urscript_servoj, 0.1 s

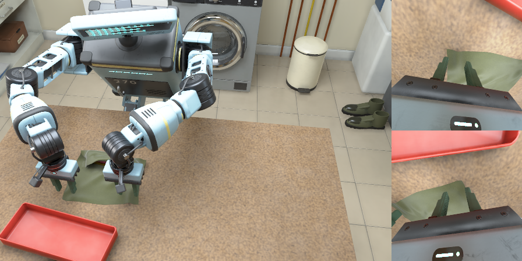R joints 137 13 -102 58 105 -88 -134, 654 -109 49, 0 0 -100, -5 -100 0, 40. L joints 143 10 -113 60 115 -84 -137, 641 92 48, -1 1 -100, -2 -100 -1, 40. Torso joints 277. Base. Camera 1291 380 995, -71 -8 -70, -12 99 1
servoj([2.3945, 0.2299, -1.7782, 1.0119, 1.8285, -1.5444, -2.3305]) # right
rq_move(163) # right
servoj([2.4892, 0.1826, -1.9674, 1.0442, 2.0095, -1.4592, -2.3904]) # left
rq_move(163) # left
set_torso([0.277])
set_base([0.000, 0.000, 0.0000])

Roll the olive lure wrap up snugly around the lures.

servoj([2.3935, 0.2294, -1.7787, 1.0109, 1.8281, -1.5440, -2.3312]) # right
servoj([2.4903, 0.1894, -1.9663, 1.0567, 2.0040, -1.4490, -2.3989]) # left
